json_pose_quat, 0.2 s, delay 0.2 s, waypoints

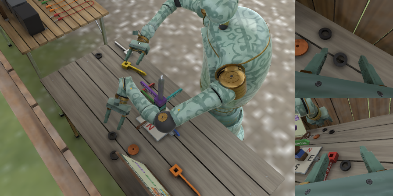R 545 -122 852, 45 84 -31, 86 -50 -12, 68. L 633 262 804, 36 64 -68, 87 -50 -1, 68. Base. Camera 457 874 1871, 0 -58 -81, -100 1 -1
{"right": {"position": [0.545, -0.122, 0.852], "rotation": [0.333, -0.717, -0.374, -0.484], "gripper": 0.068}, "left": {"position": [0.633, 0.262, 0.804], "rotation": [0.204, -0.794, -0.458, -0.345], "gripper": 0.068}, "base": [0.000, 0.000, 0.000]}

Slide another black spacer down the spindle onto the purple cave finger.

{"right": {"position": [0.554, -0.162, 0.822], "rotation": [0.227, -0.772, -0.267, -0.530]}, "left": {"position": [0.633, 0.262, 0.798], "rotation": [0.208, -0.786, -0.467, -0.348]}}
